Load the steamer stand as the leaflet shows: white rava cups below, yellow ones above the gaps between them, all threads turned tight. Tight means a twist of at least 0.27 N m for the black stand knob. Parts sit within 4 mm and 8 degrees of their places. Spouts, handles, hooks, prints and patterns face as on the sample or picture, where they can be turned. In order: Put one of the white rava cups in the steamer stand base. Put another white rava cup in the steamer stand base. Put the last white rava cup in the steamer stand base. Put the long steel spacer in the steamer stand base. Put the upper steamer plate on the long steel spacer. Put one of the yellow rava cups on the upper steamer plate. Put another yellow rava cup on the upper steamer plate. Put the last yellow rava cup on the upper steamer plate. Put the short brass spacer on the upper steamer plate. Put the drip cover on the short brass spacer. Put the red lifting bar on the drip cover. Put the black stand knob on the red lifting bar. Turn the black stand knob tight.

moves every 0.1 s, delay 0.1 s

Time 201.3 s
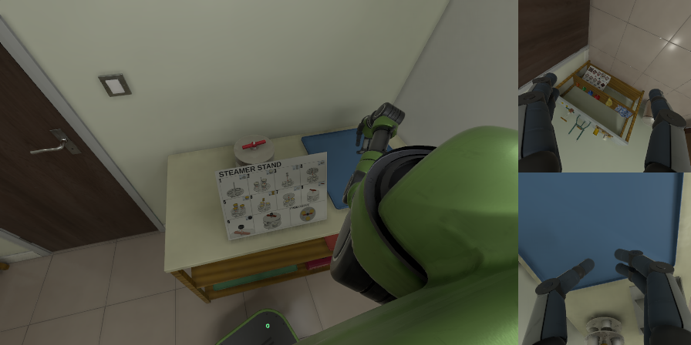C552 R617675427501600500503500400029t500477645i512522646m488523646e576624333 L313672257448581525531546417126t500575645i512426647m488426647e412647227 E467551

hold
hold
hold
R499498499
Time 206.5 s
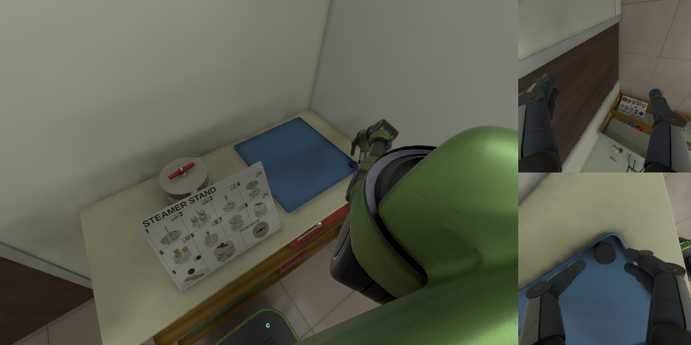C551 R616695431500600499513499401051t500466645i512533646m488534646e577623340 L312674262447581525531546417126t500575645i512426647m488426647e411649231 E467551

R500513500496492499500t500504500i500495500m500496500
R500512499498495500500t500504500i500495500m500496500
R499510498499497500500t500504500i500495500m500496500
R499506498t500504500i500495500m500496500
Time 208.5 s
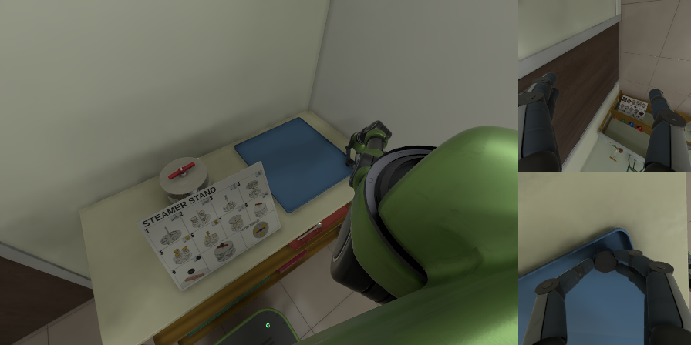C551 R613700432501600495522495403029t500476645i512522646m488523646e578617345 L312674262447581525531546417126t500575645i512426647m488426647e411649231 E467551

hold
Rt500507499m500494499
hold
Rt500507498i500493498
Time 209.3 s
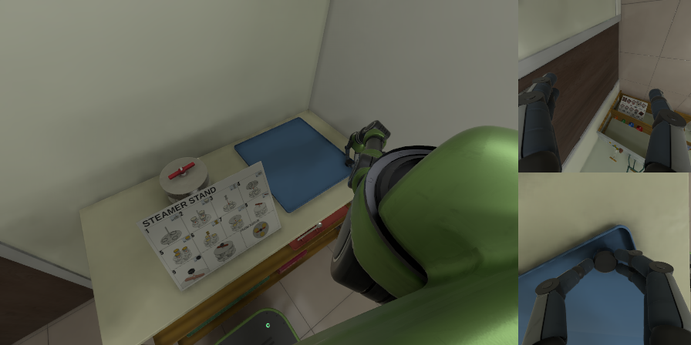C551 R612701432501600495522495403030t500476645i512522647m488523646e577618344 L312674262447581525531546417126t500575645i512426647m488426647e411649231 E467551

R499505498504500501500t500497500i500503500m500503500
Rt500497500i500503500m500503500
hold
Ri500503500
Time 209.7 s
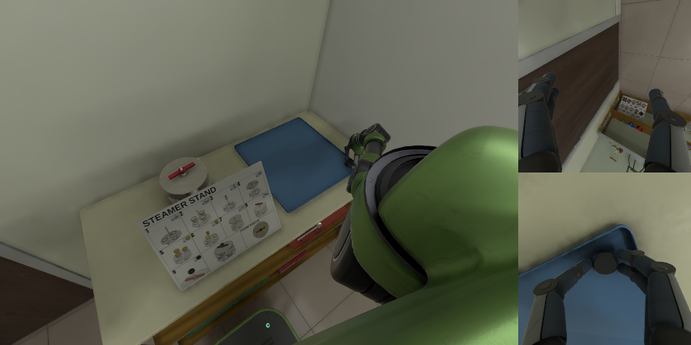C551 R612702433500600499522499402036t500472645i512525647m488526646e577620343 L312674262447581525531546417126t500575645i512426647m488426647e411649231 E467551

R500499498501500500500t500499500m500501500
hold
hold
hold
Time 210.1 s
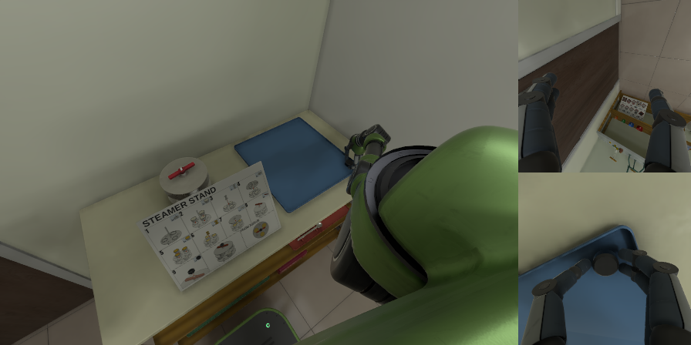C551 R612702432500600500522500402039t500471645i512528647m488527646e577621342 L312674262447581525531546417126t500575645i512426647m488426647e411649231 E467551

Rt500504500i500496500m500496500
Rt500505500i500495500
Ri500495500m500495500
Rt500505500i500495500m500495500
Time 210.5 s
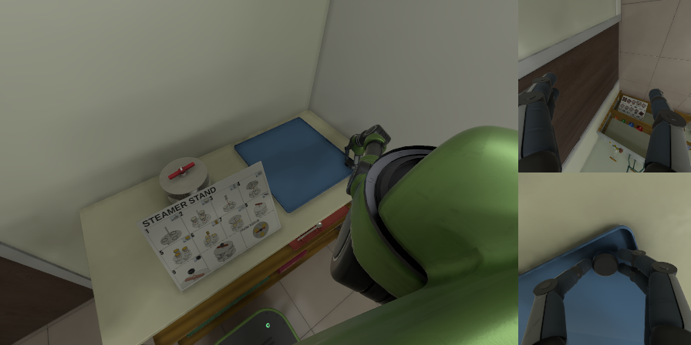C551 R612702432500600500522500402034t500474645i512525647m488525646e577621342 L312674262447581525531546417126t500575645i512426647m488426647e411649231 E467551

Rt500499500i500495500m500501500
Rt500503499i500498499m500498499
Rt500509497i500494498m500493498
Rt500515495i500491497m500490497
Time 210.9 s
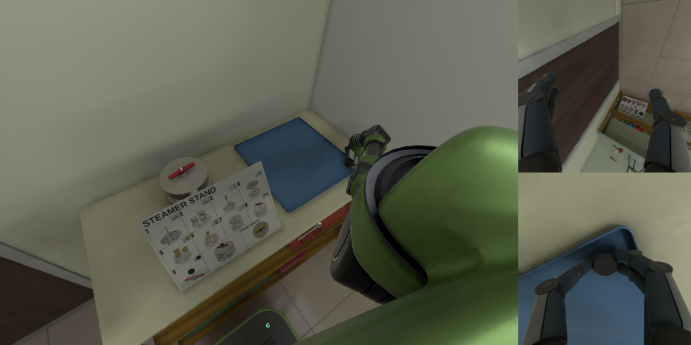C551 R612702432500600500522500402031t500475645i512522647m488524646e577621342 L312674262447581525531546417126t500575645i512426647m488426647e411649231 E467551

Rt500511497i500492498m500492498
hold
hold
Ri500491497 Lt500494503i500503502m500503502
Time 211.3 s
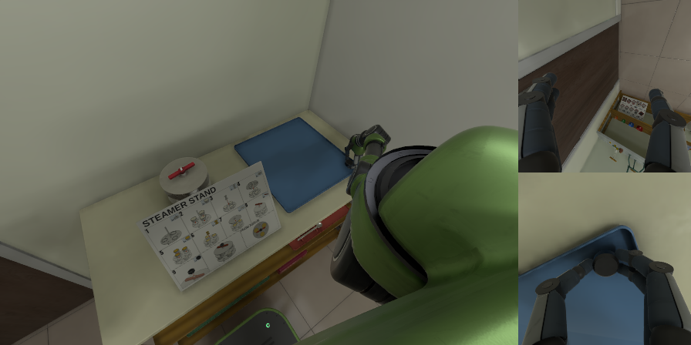C551 R612702432500600500522500402029t500477645i512522647m488523646e577621342 L312674262447581525531546417126t500575645i512426647m488426647e411649231 E467551

Lt500466510i500519507m500519507
Lt500434508i500541510m500541510
Lt500411492i500552508m500552508
Lt500416473i500547502m500547502
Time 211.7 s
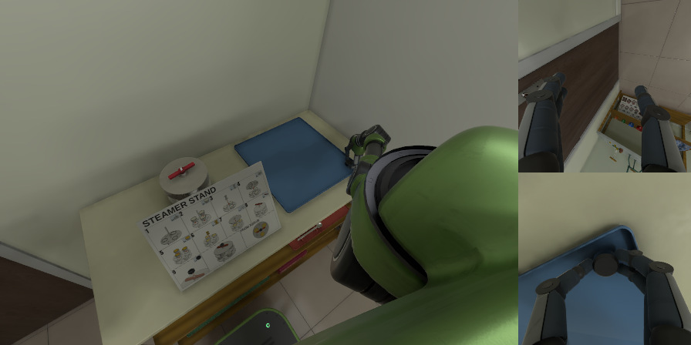C551 R612702432500600500522500402029t500477645i512522646m488523646e577621342 L312674262447581525531546417083t500543655i512443653m488443653e411649231 E467551

Lt500447475i500529499m500529499
hold
hold
Lt500483488
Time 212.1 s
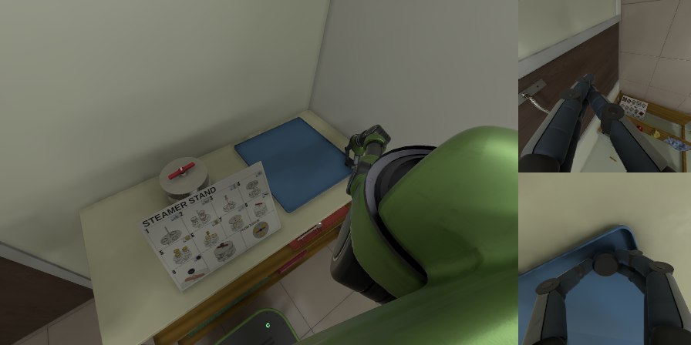C551 R612702432500600500522500402029t500477645i512522646m488523646e577621342 L312674262447581525531546417000t500478643i512476657m488476657e411649231 E467551

Lt500513506
Lt500512505
Lt500511504
Lt500512503
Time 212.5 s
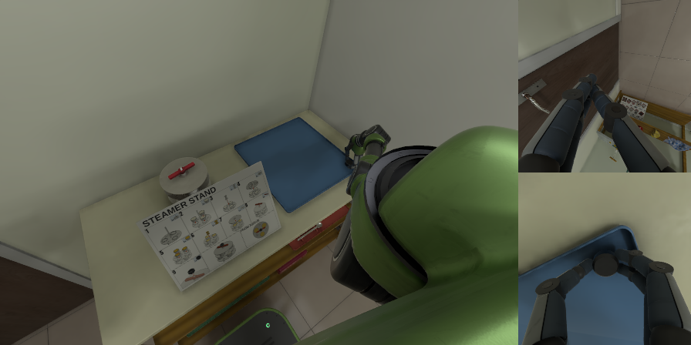C551 R612702432500600500522500402029t500477645i512522646m488523646e577621342 L312674262447581525531546417000t500486647i512481657m488481657e411649231 E467551

Lt500512502
Lt500512501
Lt500511500
Lt500503497
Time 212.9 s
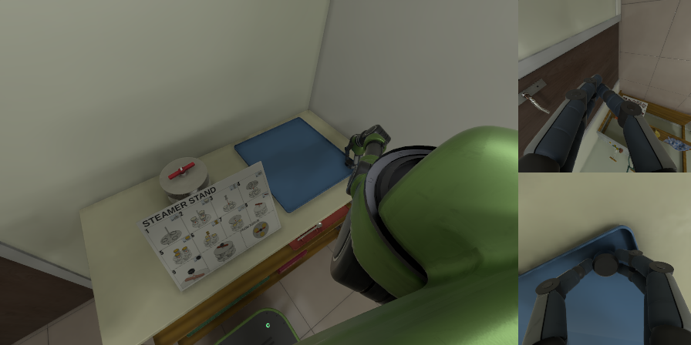C551 R612702432500600500522500402029t500477645i512522646m488523646e577621342 L312674262447581525531546417000t500499649i512488656m488488656e411649231 E467551

Lt500497494
Lt500492492
Lt500491491
Lt500492491
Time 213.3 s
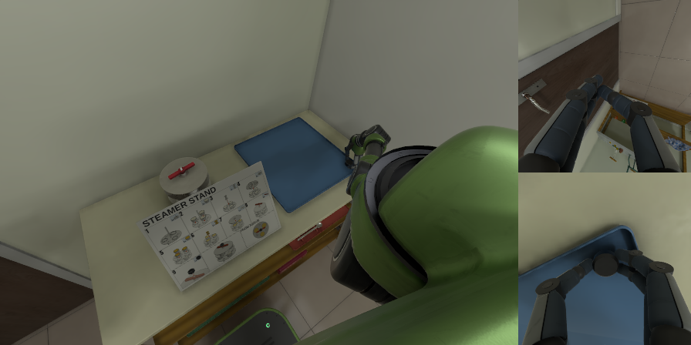C551 R612702432500600500522500402029t500477645i512522646m488523646e577621342 L312674262447581525531546417000t500496642i512489656m488489656e411649231 E467551

hold
hold
R500492499 L499501505501503500500
R498485498 L500503514501506500500
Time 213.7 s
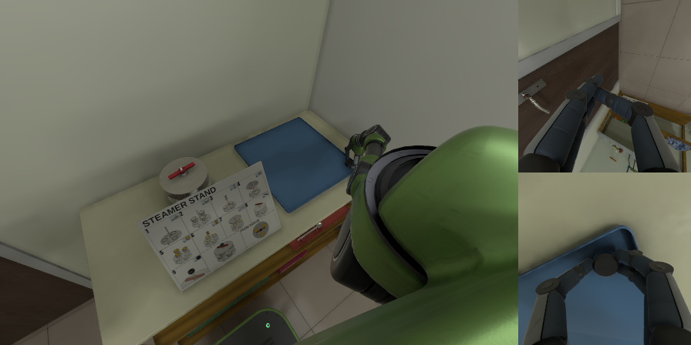C551 R612702432500600500522500402029t500477645i512522646m488523646e577621342 L312674262447581525531546417000t500492636i512488656m488488656e411649231 E467551

R489476497500498500500 L501506527502510500500
R477470494500496500500 L502508538503514499500
R459468490500493500500 L504510549504519499500
R444470486500489500500m500491498 L506511557505522499500
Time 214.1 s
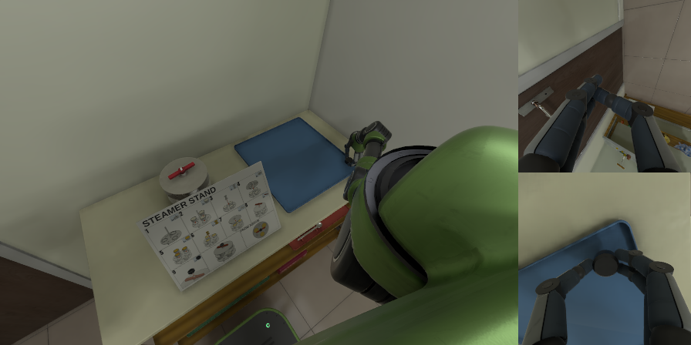C551 R608695432500600500524500403029t500477645i512522646m488523646e572628337 L312676271451581532522547415000t500492636i512488656m488488656e410648234 E467551

R433474484500486500500t500512497i500490497m500490498 L510512563505524500500
R428478483500484500500t500513496i500489497m500489497 L513512565505524500500
R426481483499482500500t500514495i500488496 L517511566506525500500
R425482483499481501500 L520511566506525500500
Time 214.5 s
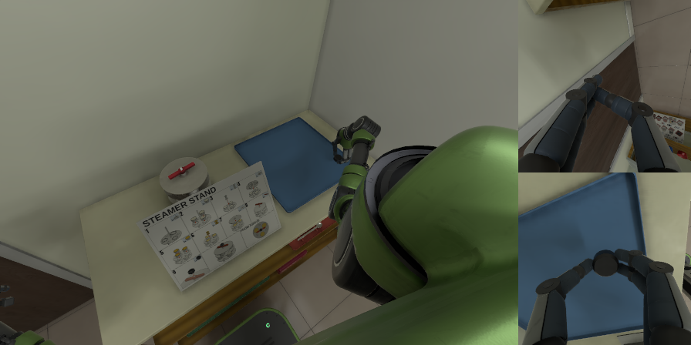C551 R588688428501600500538500408028t500477645i512522646m488523646e562638330 L316680291461579547501551414000t500492636i512488656m488488656e410647238 E467551

R424483483499480501500 L523510567507525500500
R424483483500479501500 L526510566507524500500
R424483484500478501500 L529509565507524500500
R424483484500477501500 L532509564507524500500
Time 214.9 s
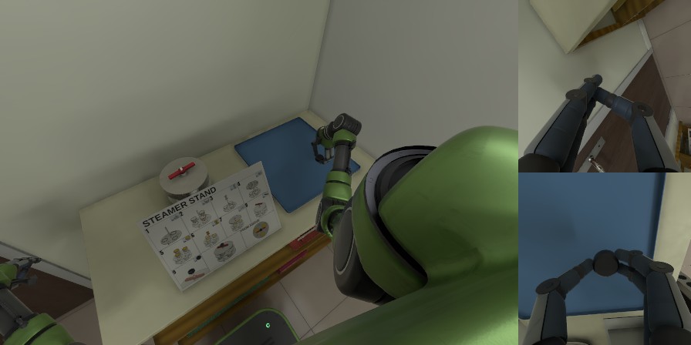C551 R565683423501600500557500418028t500477645i512522646m488523646e553643325 L323683312476576561479557421000t500492636i512488656m488488656e410645244 E467551

R425483483500476500500 L535508563507524500500
R425483483500476500500 L538508562507524500500
R425484483500476500500 L541507560508523501500
R425484483499476501500 L543506559508522501500
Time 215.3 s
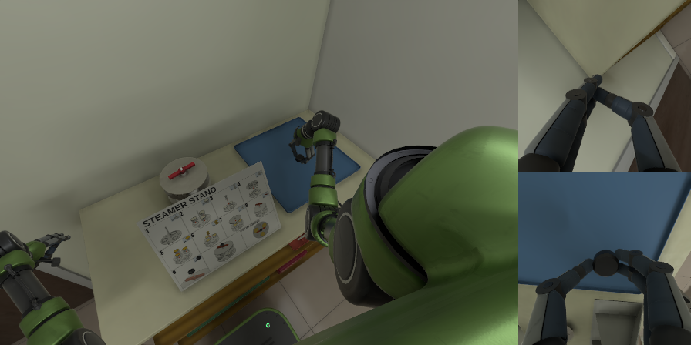C551 R544678419501600501574500433028t500477645i512522646m488523646e547645323 L333686330491572569462562431000t500492636i512488656m488488656e411644248 E467551

R425483483499475501500 L545506557508522501500
R425483484499475501500 L547505556508522501500
R425483484500475501500 L550505554509521501500
R424483484500475501500 L552504552509521501500
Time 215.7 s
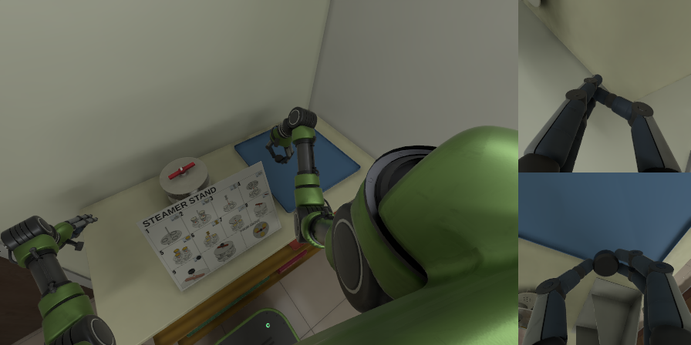C552 R515673408501600500590499456028t500477645i512522646m488523646e534644319 L346688348511565575444567451000t500492636i512488656m488488656e408641251 E467551

R424483483500475501500 L554504549509520501500
R425483483500476500500 L555503548509520501500
R425483483500476500500 L557503546509519501500
R425483483500476500500 L559503545509518501500
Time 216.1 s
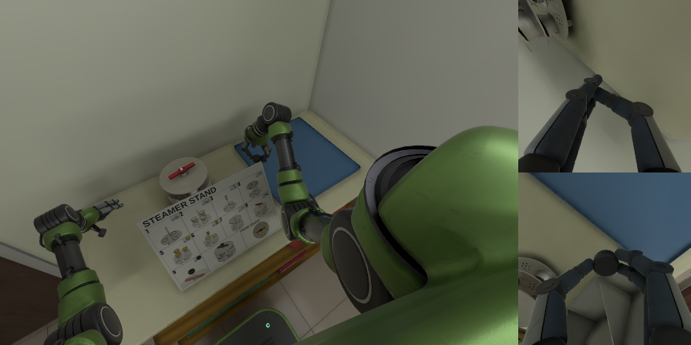C551 R497668409500600500598500480028t500477645i512522646m488523646e531643326 L364689365524559577436569467000t500492636i512488656m488488656e415640259 E467551

R424483483500477501500 L560506542508517501500
R427483483500478501500 L560509540508515501500
R437486485500482501500 L554514535
R449488488500486501500 L547519529504506500500
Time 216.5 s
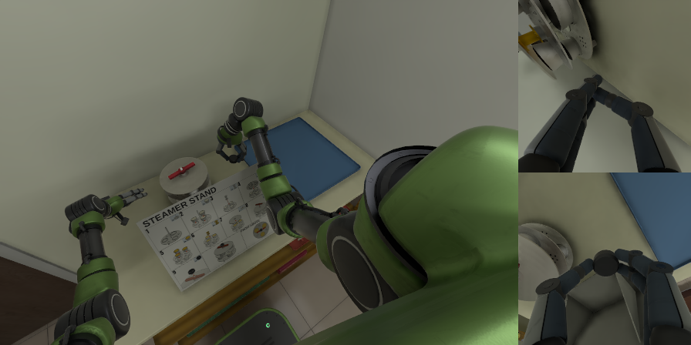C552 R468663399500600500600500506028t500477645i512522646m488523646e515637325 L382691377540552575430571489000t500492636i512488656m488488656e415637263 E467551

R459490490500489500500 L537518522
R464491491500490500500 L528515516
R466491492500491501500 L520512511
R466492492500492501500 L514509508
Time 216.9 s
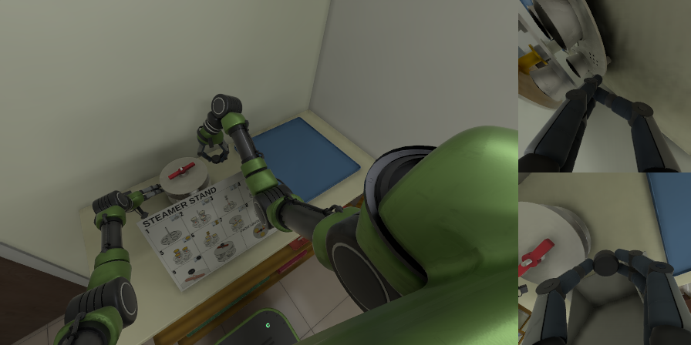C552 R455660396500600500598499519028t500477645i512522646m488523646e508633327 L394697384543550575430571493000t500492636i512488656m488488656e418634268 E467551

R466492492500492501500 L508508505
R466493491500492500500t500513496m500488496 L504508502
R467493492500492500500 L500509500
R467494492500493500500 L497508499
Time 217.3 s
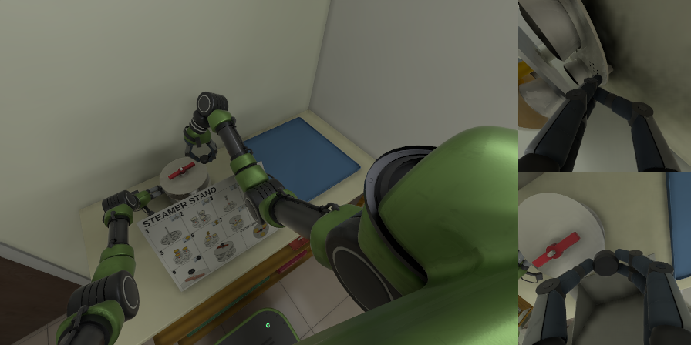C551 R448658399500600500596500528028t500477645i512522646m488523646e507630333 L399700390542550576430571492000t500492636i512488656m488488656e422633274 E467551

R468494492500493500500 L496508498
R469496492500494501500 L495510497
R471496494500494501500 L496511498
R473498494500495501500 L496511498
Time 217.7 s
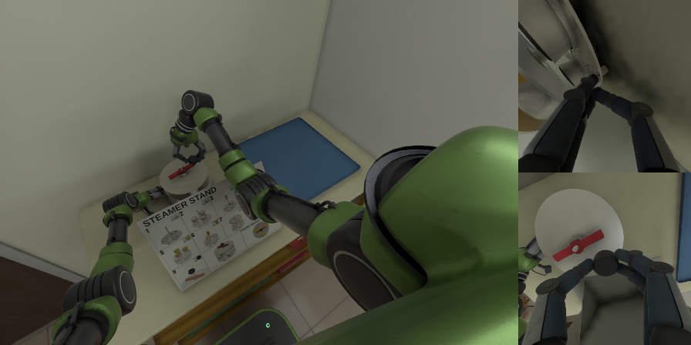C552 R434656393500600500594500535028t500477645i512522646m488522646e497624330 L395702387544549575430572494000t500491635i512480657m488488656e416630273 E467551

R477499495500495500500 L498509498
R480501496500496500500
R483502497
R486503498500498500500
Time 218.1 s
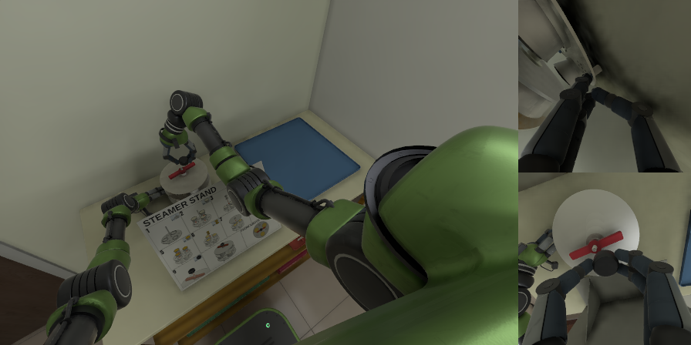C552 R426656392500600500592500539028t500477645i512522646m488522646e492620331 L393703387544549576431572494000t500491635i512473658m488488656e415628275 E467551

R490504498
R494504499
R497506499
R498506499
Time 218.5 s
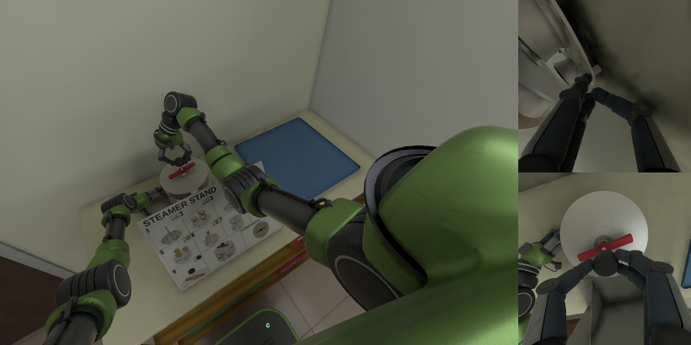C552 R423657391500600500591500541028t500477645i512522646m488522646e491619331 L393703387544548576431572494000t500491635i512473658m488488656e415628275 E467551

R499505499
hold
hold
hold
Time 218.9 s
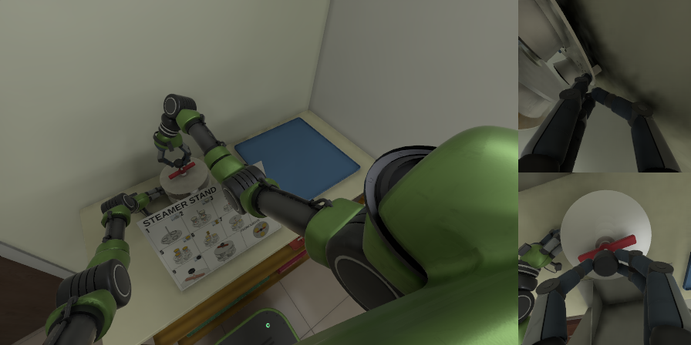C552 R422659391500600500591500541028t500477645i512522646m488522646e491619331 L393703387544548576431572494000t500491635i512473658m488488656e415628274 E467551

hold
hold
hold
R501500501
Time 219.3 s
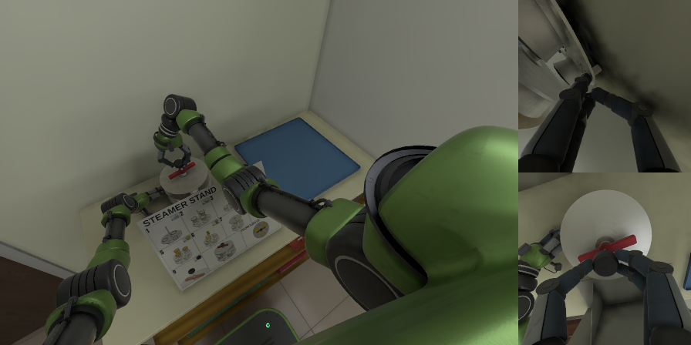C552 R422659391500600500591500541028t500477645i512522646m488522646e491619331 L393703387544548576431572494000t500491635i512473658m488488656e415628275 E467551

L503505498
hold
hold
R501503501502499499500
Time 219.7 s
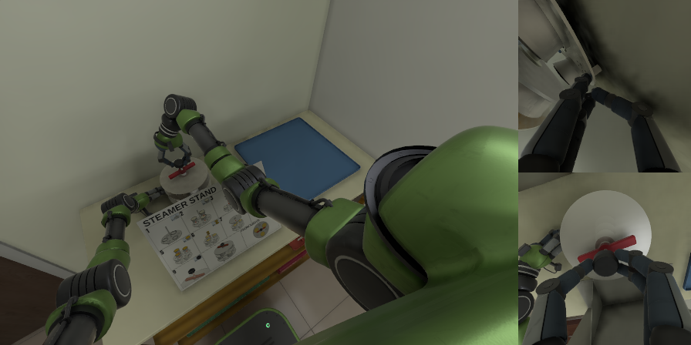C552 R422659391500600500591500541028t500477645i512522646m488522646e491619331 L393703387544548576431572494000t500491635i512473658m488488656e415628274 E467551

R501506502503500499500
R500509502503500499500
R500509501
R500507500
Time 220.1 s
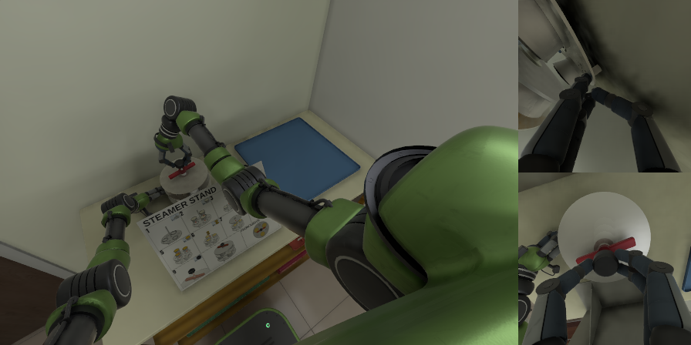C552 R423661392501600502591498541028t500477645i512522646m488522646e491619330 L393703387544548576431572494000t500491635i512473658m488488656e415628274 E467551

R501505500501500500500
hold
hold
hold
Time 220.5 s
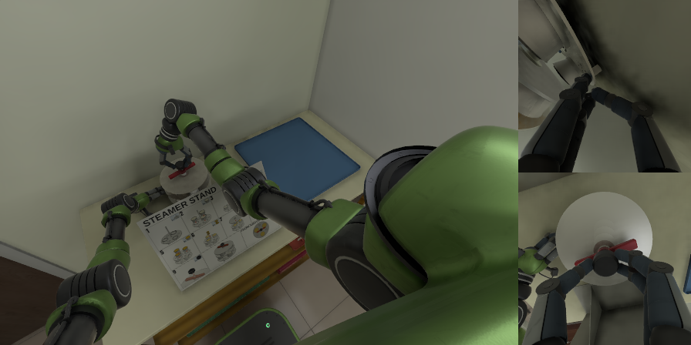C552 R422663392501600503591498541028t500477645i512522646m488522646e491620330 L393703387544548576431572494000t500491635i512473658m488488656e415628274 E467551

R501503500
R501505500500501500500
R500505500500506500500
R500503500500513500500
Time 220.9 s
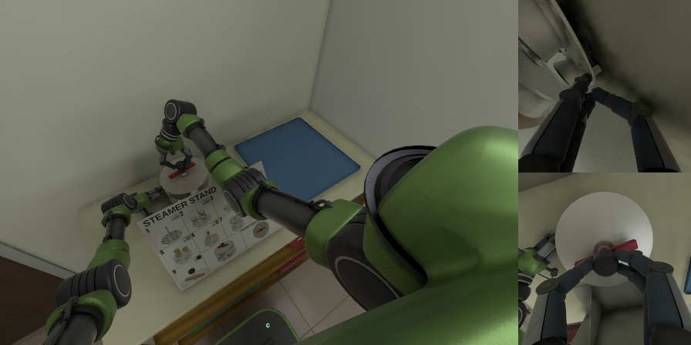C552 R422664392501600503592498540028t500477645i512522646m488522646e491620330 L393703387544548576431572494000t500491635i512473658m488488656e415628274 E467551

R501502500500525500500
R501502501500535500500
R501501501500543500500
R501502501500546500500
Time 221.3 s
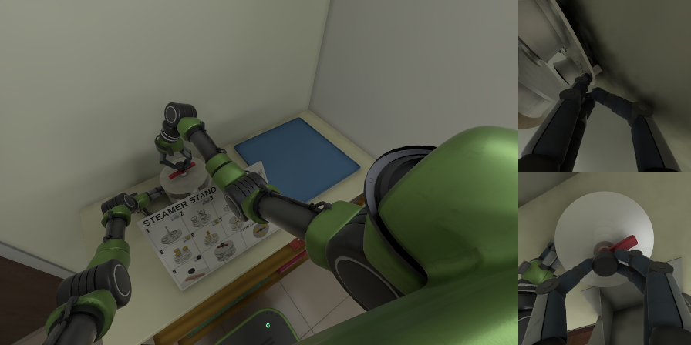C552 R422664392502600503599498515028t500477645i512522646m488522646e492625326 L393703387544548576431572494000t500491635i512473658m488488656e415628275 E467551

R501501501500548500500
R501501500500547500500
R501501500500542500500
R501501500501535500500
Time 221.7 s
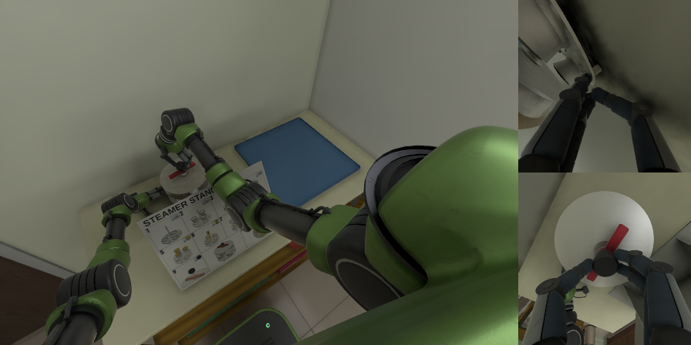C552 R423664392503600501594497466028t500477645i512522646m488522646e493629322 L393703387544548576431572494000t500491635i512473658m488488656e415627275 E467551

R501501500501524500500
hold
hold
R501501500500502500500
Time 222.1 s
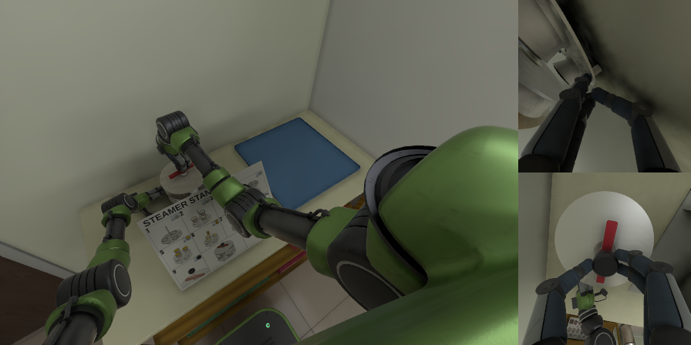C552 R423664392504600501582498443028t500477645i512522646m488522646e492630320 L393703387544548576431572494000t500491635i512473658m488488656e415627275 E467551

hold
hold
R501501500499501502500t500510497i500491497m500491497
R501501500499501503500t500503499i500497499m500497499
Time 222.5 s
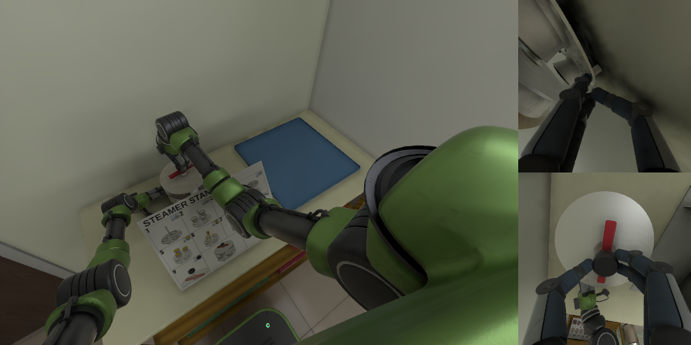C552 R423664392503600501582498443028t500477645i512522646m488522646e492630320 L393703387544548576431572494000t500491635i512473658m488488656e415627275 E467551

R501501500499494503500t500499500i500501500m500501500
R500500500499483502500t500498500i500502500m500502500
R500500499499463501500t500497500i500503500m500503500
R500499499499444500500t500496500i500504500m500504500
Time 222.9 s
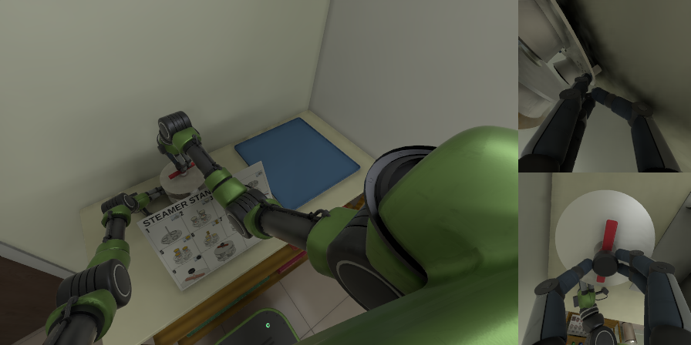C552 R423664392501600500587499450032t500475645i512524646m488524646e493630321 L393703387544548576431572494000t500491635i512473658m488488656e415628275 E467551

R500498499500431501500t500496500i500505500m500505500
R499497499500424501500
R500498500499422502500
R499498499499422502500
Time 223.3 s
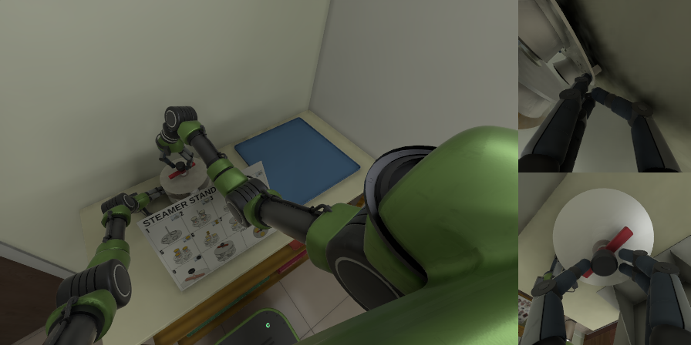C552 R423664392502600501598498519041t500470645i512529646m488529646e492621329 L393703387544548576431572494000t500491635i512473658m488488656e415628274 E467551

R500498499499430502500t500499500
R500498498499442502500
R500498498499461501500
hold
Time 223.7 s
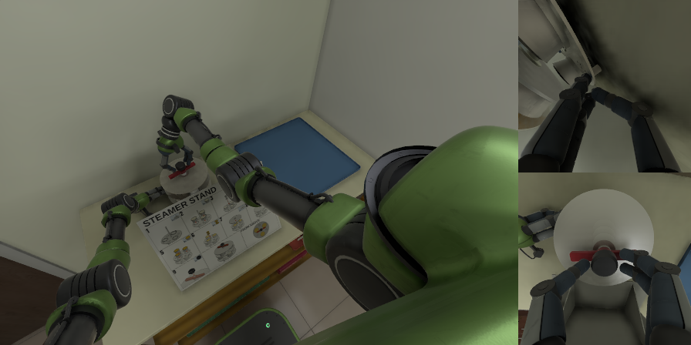C552 R423664392500600501561499580042t500470645i512529646m488529646e486605337 L393703387544548576431572494000t500491635i512473658m488488656e415628274 E467551

R501499499
hold
hold
hold
